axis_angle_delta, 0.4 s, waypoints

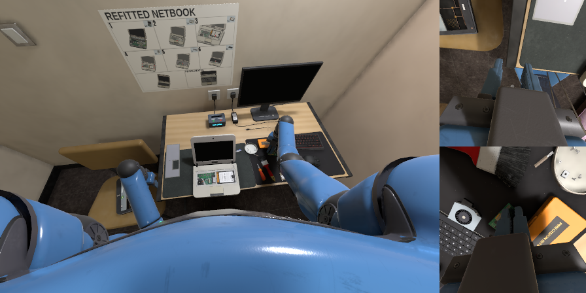R 519 -364 770, -26 17 -95, 69 72 -6, 9. L 330 325 855, 0 1 -100, -1 -100 -1, 34. Base. Head -5 60. Camera 96 -5 1614, 49 -4 -87, -8 -100 0

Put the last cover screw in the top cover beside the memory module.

right position: 0.1 0.0 -0.1; rotation: -0.01 -0.96 0.27 0.1; gripper: 0.6
left position: 0.0 0.0 0.0
base: 0.0 0.0 0.0
